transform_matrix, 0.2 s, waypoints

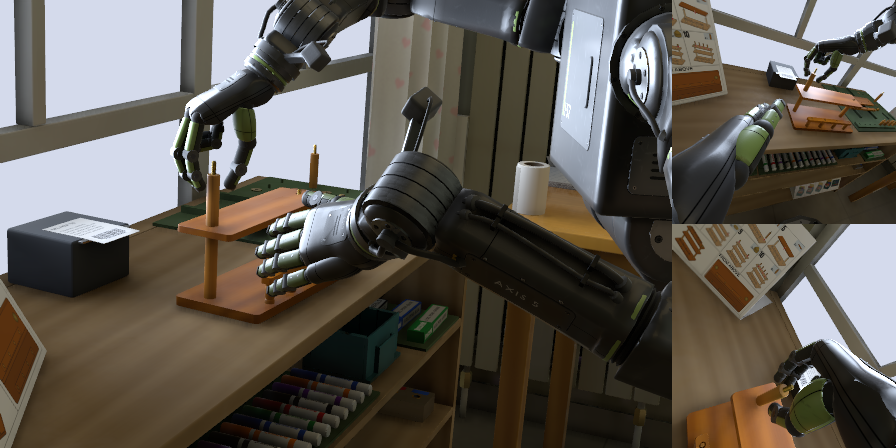R 522 -65 168, 5 1 -100, 93 36 5, 25, tips 15 27 124, 24 67 126, 6 67 126, -10 41 61, -21 39 57. L 336 202 158, -34 -74 -57, -93 37 7, 30, tips 56 -104 74, 27 -144 97, 4 -154 102, -18 -145 97, -40 -123 85. Base. Camera 372 1247 469, 0 -97 -26, -100 -1 6
right matrix: -0.357 0.933 0.049 0.522 0.934 0.358 0.006 -0.065 -0.012 0.048 -0.999 0.168; gripper: 0.025; thumb: 0.015 0.027 0.124; index: 0.024 0.067 0.126; middle: 0.006 0.067 0.126; ring: -0.010 0.041 0.061; little: -0.021 0.039 0.057
left matrix: -0.158 -0.925 -0.345 0.336 -0.554 0.372 -0.745 0.202 0.818 0.073 -0.571 0.158; gripper: 0.030; thumb: 0.056 -0.104 0.074; index: 0.027 -0.144 0.097; middle: 0.004 -0.154 0.102; ring: -0.018 -0.145 0.097; little: -0.040 -0.123 0.085
base: 0.000 0.000 0.000

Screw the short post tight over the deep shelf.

right matrix: -0.638 0.769 0.040 0.523 0.770 0.637 0.033 -0.066 0.000 0.052 -0.999 0.168; gripper: 0.024; index: 0.024 0.066 0.126; ring: -0.010 0.041 0.063; little: -0.021 0.040 0.058
left matrix: -0.159 -0.925 -0.345 0.336 -0.554 0.373 -0.744 0.202 0.817 0.073 -0.572 0.158; thumb: 0.056 -0.104 0.075; index: 0.027 -0.143 0.097; ring: -0.017 -0.145 0.097; little: -0.040 -0.124 0.084
